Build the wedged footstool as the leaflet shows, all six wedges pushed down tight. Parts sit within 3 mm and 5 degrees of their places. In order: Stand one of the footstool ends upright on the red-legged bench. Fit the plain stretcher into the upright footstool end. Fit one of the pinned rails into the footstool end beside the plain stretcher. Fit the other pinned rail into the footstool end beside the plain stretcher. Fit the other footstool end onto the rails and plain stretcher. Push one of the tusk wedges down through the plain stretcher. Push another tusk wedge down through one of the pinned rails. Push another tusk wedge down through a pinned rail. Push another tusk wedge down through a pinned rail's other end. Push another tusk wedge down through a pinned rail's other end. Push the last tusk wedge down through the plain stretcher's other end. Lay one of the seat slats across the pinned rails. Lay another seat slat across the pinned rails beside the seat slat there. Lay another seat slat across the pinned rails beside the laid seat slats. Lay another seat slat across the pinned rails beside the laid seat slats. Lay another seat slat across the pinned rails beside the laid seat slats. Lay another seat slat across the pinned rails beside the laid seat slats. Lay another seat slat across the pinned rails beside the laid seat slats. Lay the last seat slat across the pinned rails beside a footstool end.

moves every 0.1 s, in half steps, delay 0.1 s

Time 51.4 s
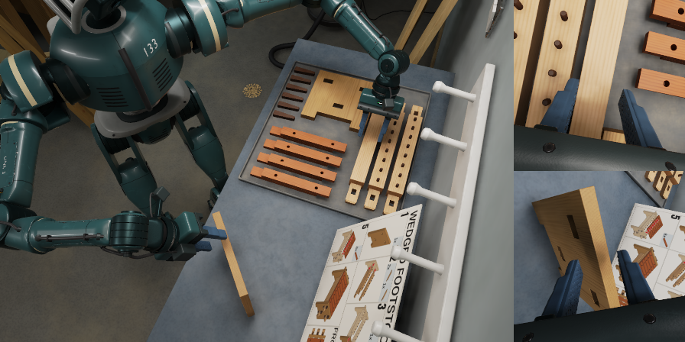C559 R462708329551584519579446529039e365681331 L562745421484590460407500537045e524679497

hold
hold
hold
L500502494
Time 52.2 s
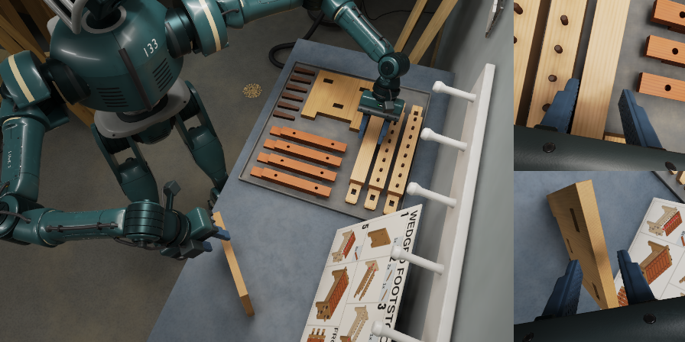C559 R462707328544588516583453530039e367679332 L562746419484590460407500537045e524680496

hold
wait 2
R506506497493502521500 L500508500
R514510494485502541500 L500514500501498499500
R520508494481500554500 L501518501
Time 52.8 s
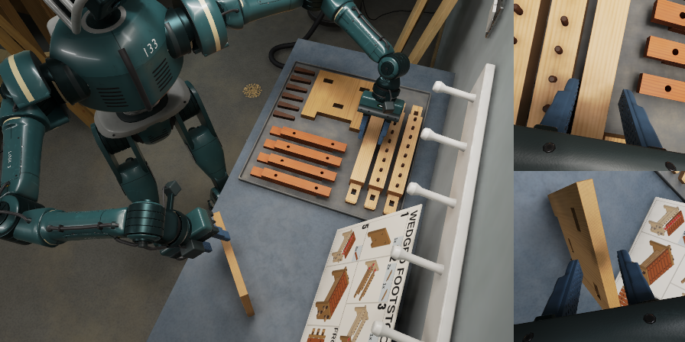C559 R463708328535593513587462531039e375675333 L562747419484591461407500537045e524680496

R517510494482502552500 L501516501
R510528496483502540500 L500512500
R506550497489502526500 L499510499
R503564497496500513500 L499510499
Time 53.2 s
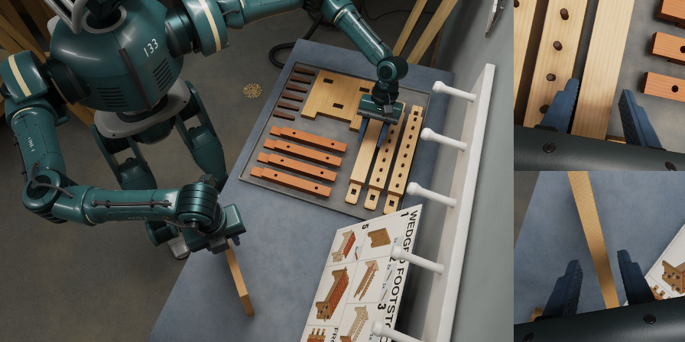C559 R466711327506600503594494533039e390670339 L563750419485591461407500537045e524681495

R501568499 L500510500
R500568500e494528497 L501510501
R499562501499500499500 L500508500
R500538500
